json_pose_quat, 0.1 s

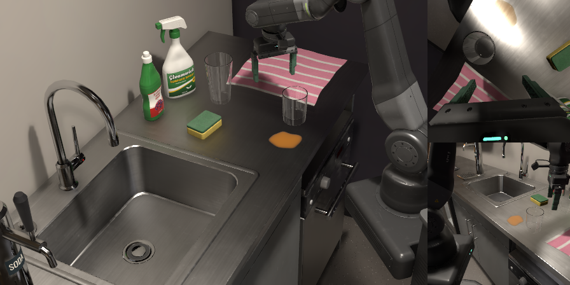R 523 201 1040, 0 0 -100, 0 100 0, 104. Camera -1030 797 2077, 77 -20 -61, -29 -96 -5
{"arm": {"position": [0.523, 0.201, 1.040], "rotation": [0.000, 0.000, 1.000, 0.001], "gripper": 0.104}}

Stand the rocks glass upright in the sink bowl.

{"arm": {"position": [0.502, 0.189, 1.040], "rotation": [0.001, 0.000, 1.000, 0.001]}}
